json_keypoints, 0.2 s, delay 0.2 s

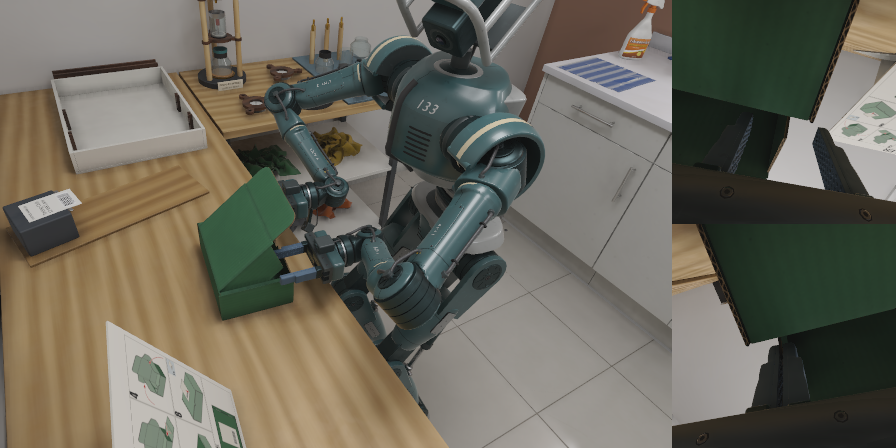R 458 -66 929, 100 3 -1, -3 100 5, 2. L 443 146 928, 100 9 0, -9 100 -4, 60. Base. Camera 602 814 1614, -29 -71 -64, -94 32 7
{"right": {"points": [338.4, -70.0, 930.7, 458.7, -76.9, 928.8, 458.0, -55.2, 929.9]}, "left": {"points": [323.2, 134.7, 927.8, 439.1, 185.4, 926.6, 446.3, 105.6, 929.4]}, "base": [0.0, 0.0, 0.000]}

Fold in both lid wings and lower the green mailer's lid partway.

{"right": {"points": [338.6, -70.2, 930.1, 458.9, -76.4, 928.6, 458.2, -56.3, 929.7]}, "left": {"points": [317.4, 200.4, 947.5, 437.4, 239.3, 938.2, 436.0, 159.4, 931.4]}}
